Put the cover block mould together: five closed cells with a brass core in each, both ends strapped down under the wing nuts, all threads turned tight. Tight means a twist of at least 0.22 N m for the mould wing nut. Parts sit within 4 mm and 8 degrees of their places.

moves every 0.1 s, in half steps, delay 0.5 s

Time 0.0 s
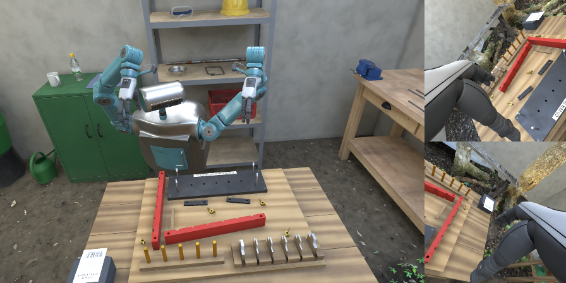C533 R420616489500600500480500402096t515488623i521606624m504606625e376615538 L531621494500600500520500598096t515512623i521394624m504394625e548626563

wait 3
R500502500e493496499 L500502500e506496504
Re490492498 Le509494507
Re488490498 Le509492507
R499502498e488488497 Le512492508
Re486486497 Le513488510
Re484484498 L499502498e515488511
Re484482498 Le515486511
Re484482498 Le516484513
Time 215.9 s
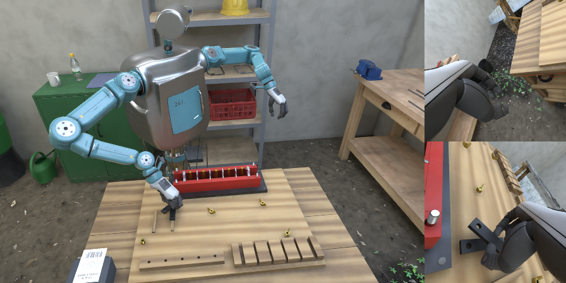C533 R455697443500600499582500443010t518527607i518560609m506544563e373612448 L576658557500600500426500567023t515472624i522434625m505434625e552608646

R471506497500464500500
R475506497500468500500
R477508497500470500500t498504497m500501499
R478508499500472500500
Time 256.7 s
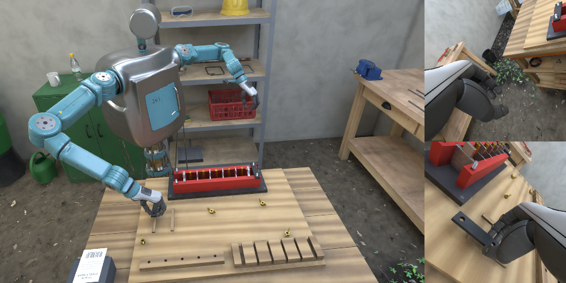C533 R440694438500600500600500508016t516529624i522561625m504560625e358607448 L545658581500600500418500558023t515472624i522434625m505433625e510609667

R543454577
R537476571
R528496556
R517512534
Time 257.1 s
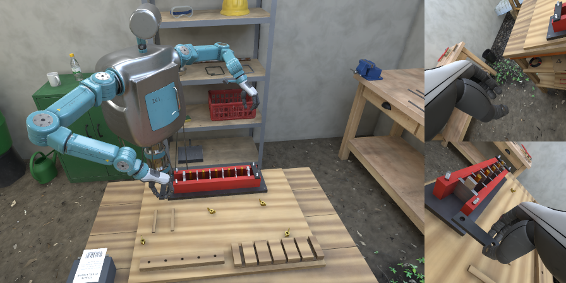C533 R449682454500600500600500509016t516529624i522561625m504560625e359605447 L545658581500600500418500558023t515472624i522434625m505433625e510609667

R509514516
hold
R501502502
hold
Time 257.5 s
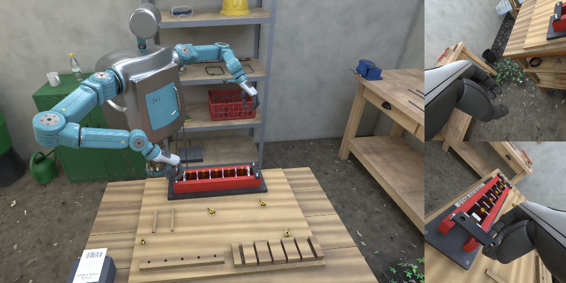C533 R457676468500600500600500509016t516529624i522561625m504560625e367606445 L545658581500600500418500558023t515472624i522434625m505433625e510609667

hold
hold
R497502499499496498500
R497504497497492499500
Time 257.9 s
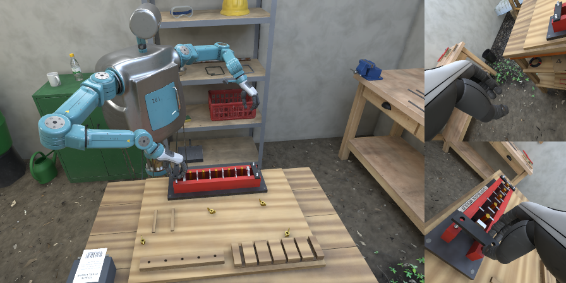C533 R458678470500600500600500509016t516529624i522561625m504560625e369607445 L545658581500600500418500558023t515472624i522434625m505434625e510609667

R499506498497492499500
R504506498
R504508500
R504508500
R501506502
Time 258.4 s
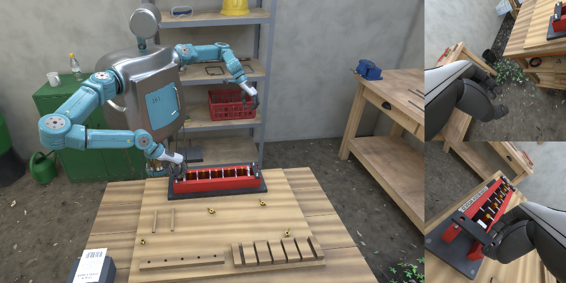C533 R458678470500600500599500510016t516529624i522561625m504560625e368607445 L545658581500600500418500558023t515472624i522434625m505434625e510609667

R498504501
R497502499
R497504499
R498504501
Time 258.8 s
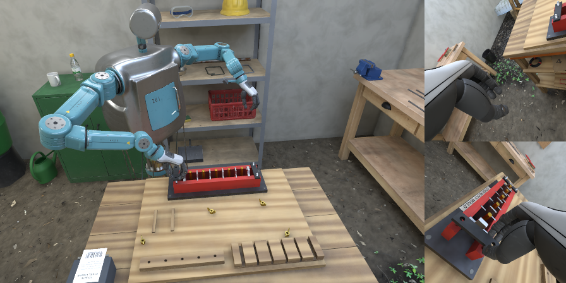C533 R458680470501600499599499514016t516529624i522561625m504560625e369608444 L545658581500600500418500558023t515472624i522434625m505433625e510609667

R500504500
hold
R500502500
hold
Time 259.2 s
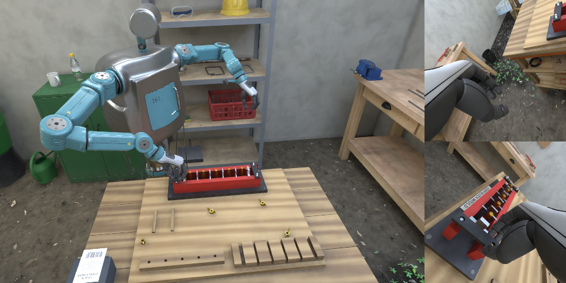C533 R458681470501600499599499514016t516529624i522561625m504560625e369608444 L545658581500600500418500558023t515472624i522434625m505433625e510609667

hold
R500506500503500501500
R500512500504500500500
R500514500504500500500
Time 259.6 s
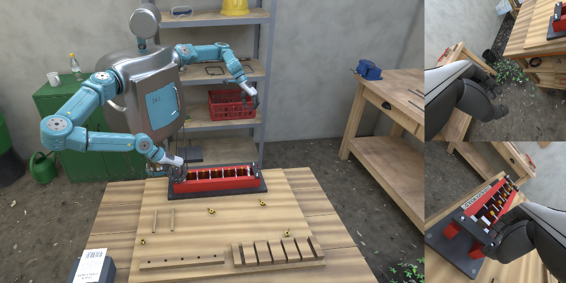C533 R458682470501600499599499514016t516529624i522561625m504560625e369609445 L545658581500600500418500558023t515472624i522434625m505434625e510609667

R499510498504500500500
R500506500
R500502500
hold
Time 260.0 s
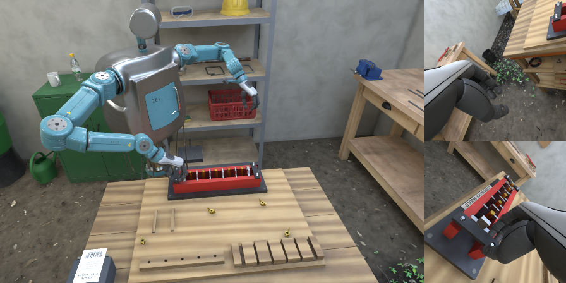C533 R458682470501600499599499514016t516529624i522561625m504560625e370609445 L545658581500600500418500558023t515472624i522434625m505434625e510609667

hold
Rt501511497i499493498m500496498
R500498500t500499500i500499500m500499500
Ri500501500m500501500
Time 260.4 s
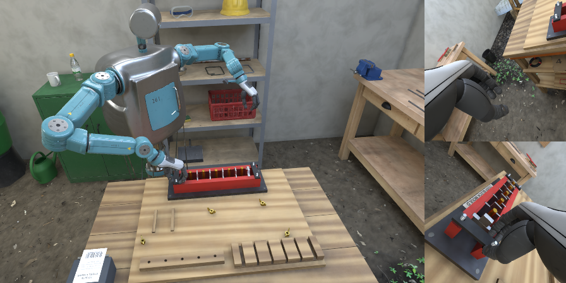C533 R458685470501600502599499514016t516529624i522561625m504560625e370610445 L545658581500600500418500558023t515472624i522434625m505433625e510609667

Rt500499500i500502500m500502500
R500498500t500499500i500502500m500502500
Rt500498500i500503500m500503500
Rt500494500i500507500m500509500
Rt500495500i500507500
Rt499497500
R500496500
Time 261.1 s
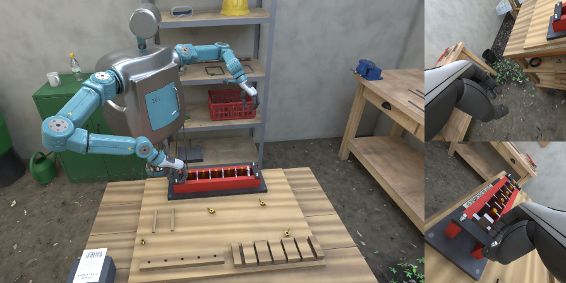C533 R458685470501600502599499514021t516527624i522563625m504562626e370610445 L545658581500600500418500558023t515472624i522434625m505434625e510609667

R500478500
R498462494t500501500
R485462465500496500500i499501500
R472476434500490500500
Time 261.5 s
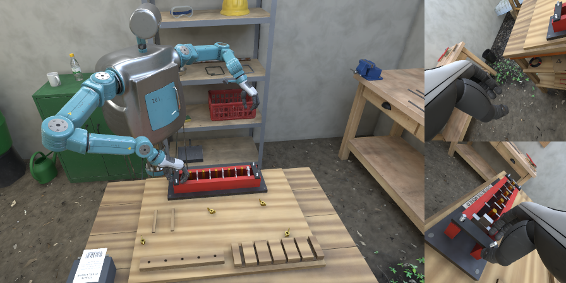C533 R458685470501600502599499514032t516522624i522569625m504569626e370609445 L545658581500600500418500558023t515472624i522434625m505434625e510609667

R463500412500488500500
R462520405498486501500
R460530404498486501500
R460532404498486501500
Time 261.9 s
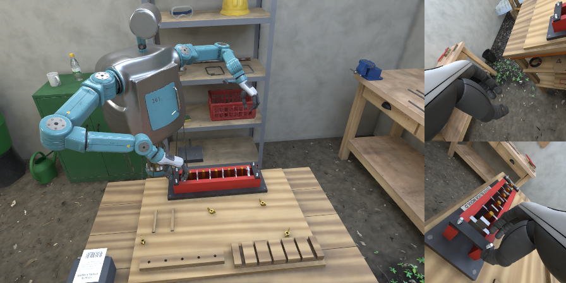C533 R458680470501600502599499514034t515522624i522571625m504571626e369608445 L545658581500600500418500558023t515472624i522434625m505434625e510609667

R460532404498484501500
R462532403498484501500
R462532405497486499500
R460532406497486499500e530516494
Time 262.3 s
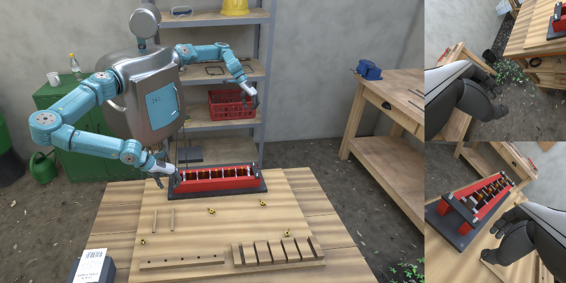C533 R451679453500600502598499521034t515522624i521572625m504571626e361605446 L545658581500600500418500558023t515472624i522434625m505434625e510608667

R462530410498486501500e544518490
R468526418498488501500
R477526440498492501500
R485522465498496501500
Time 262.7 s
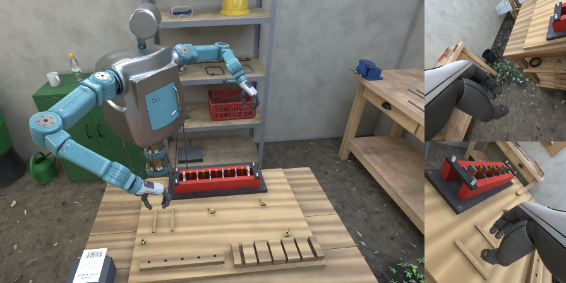C533 R442686432500600501595500532034t515522624i521572625m504571626e361607447 L545658581500600500418500558023t515472624i522434625m505434625e510608667

R494514485498498501500
R498504496
hold
hold
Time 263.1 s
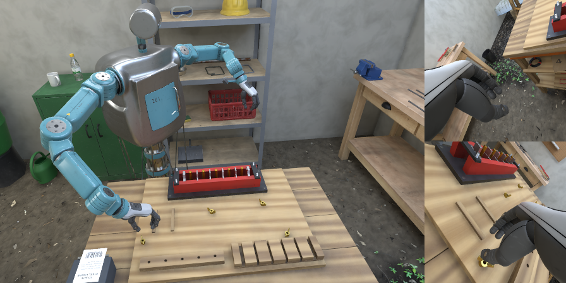C533 R433693412500600501591500541034t515522624i521572625m504571626e372613445 L545658581500600500418500558023t515472624i522434625m505434625e510609667

R499512498t500505500i500496500m500494500
R499522498500502500500
R502528499t500505500i500495500m500494500
R502524499498502501500t500504500i500495500m500494500
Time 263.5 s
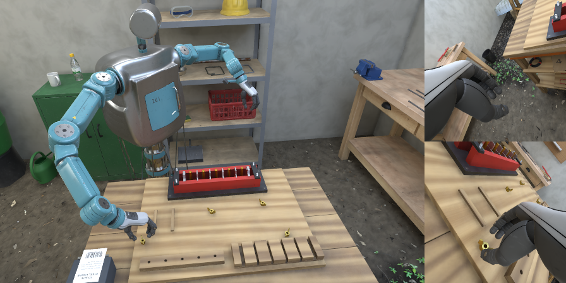C533 R432695409500600500590500543034t515522624i521572625m504571626e374614445 L545658581500600500418500558023t515472624i522434625m505433625e510609667

R500516500t500504500i500495500m500494500
Rt500504500i500495500m500494500
Rt500504500i500495500m500494500
Rt500504500i500495500m500494500
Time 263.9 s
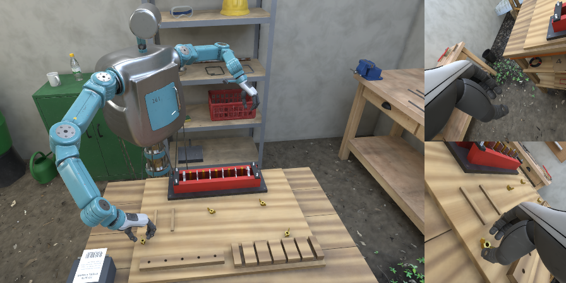C533 R432698409500600500591500542026t515527624i521568625m504566626e375617445 L545658581500600500418500558023t515472624i522434625m505434625e510609667

Rt500502500i500495500m500494499
Rt499499500i500495500m500500499
Rt500503499i500499500m500498499
Rt500508498i500498499m500497499
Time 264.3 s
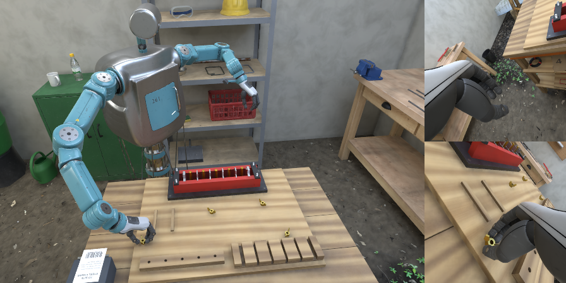C533 R432701409500600499591501541016t515531624i521563625m504560626e376618445 L545658581500600500418500558023t515472624i522434625m505433625e510609667

R500502500i500499499
R500500500i500498499
R500496500t500506499
R503488501
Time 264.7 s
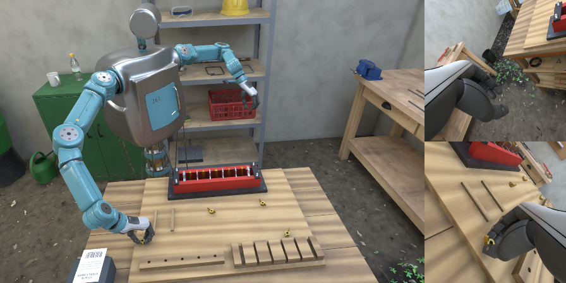C533 R432701409500600499591501541011t515531625i521558626m504556626e376617445 L545658581500600500418500558023t515472624i522434625m505434625e510609667

R513480510500504500500
R526474521500506500500
R547472539500510500500
R566472553500516500500
